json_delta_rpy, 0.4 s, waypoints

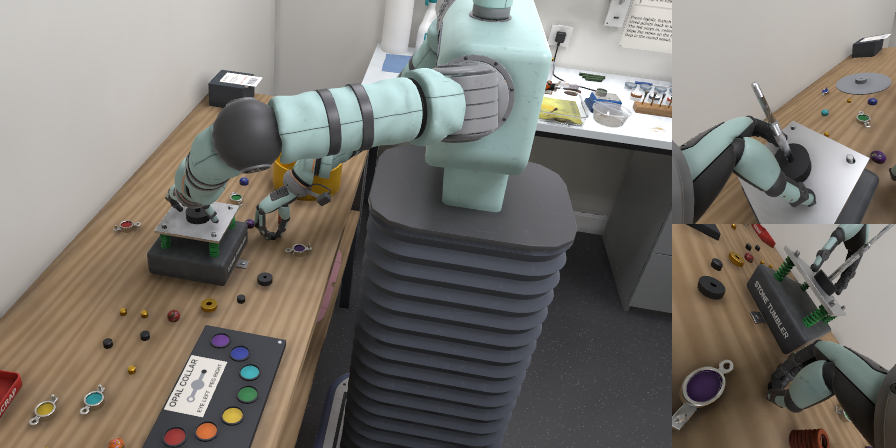R 372 -14 13, 0 0 -100, 93 37 0, 9, tips 13 26 104, 20 49 106, 6 48 105. L 497 97 118, -16 -41 -90, -94 35 1, 70, tips 13 2 105, 20 -81 106, 6 -81 106. Base. Camera 99 1081 822, 10 -82 -57, -98 -17 7

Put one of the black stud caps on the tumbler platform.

{"right": {"position": {"x": 0.0, "y": 0.0, "z": -0.1}, "grip": 0.00, "thumb": {"thumb_x": 1.0, "thumb_y": 9.0, "thumb_z": -2.0}, "index": {"index_x": -1.1, "index_y": -4.8, "index_z": -1.9}, "middle": {"middle_x": -1.0, "middle_y": -3.0, "middle_z": -1.0}}, "left": {"position": {"x": 0.6, "y": 0.5, "z": 23.1}, "thumb": {"thumb_x": 0.1, "thumb_y": -0.1, "thumb_z": 0.0}, "index": {"index_x": 0.1, "index_y": 0.1, "index_z": 0.0}, "middle": {"middle_x": 0.0, "middle_y": -0.1, "middle_z": 0.0}}, "base": {"forward": -0.2, "left": 0.0, "turn_left": 0.0}}
